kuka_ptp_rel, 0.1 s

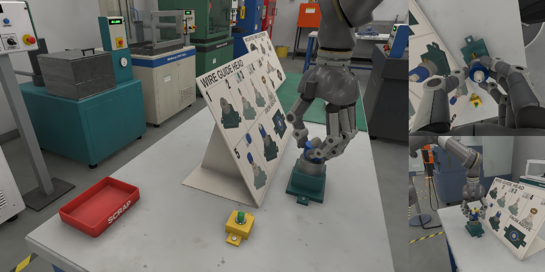R joints -4 68 -78 131 58 80 110, 258 -340 961, 1 0 -100, -25 97 0, 37, tips 0 -26 175, 30 14 175, 0 34 179, -30 15 175. Torso joints 861. Base. Camera 671 31 1236, -33 -83 -46, -93 37 0

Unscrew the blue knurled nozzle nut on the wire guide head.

PTP_REL {A1 0.29, A2 -2.09, A3 1.22, A4 -0.19, A5 -0.90, A6 -2.71, A7 -9.54}
GRIP(22.5)
SET_middle({middle_x 0.0, middle_y -1.6, middle_z -0.5})
SET_ring({ring_x 0.0, ring_y -1.4, ring_z -0.9})
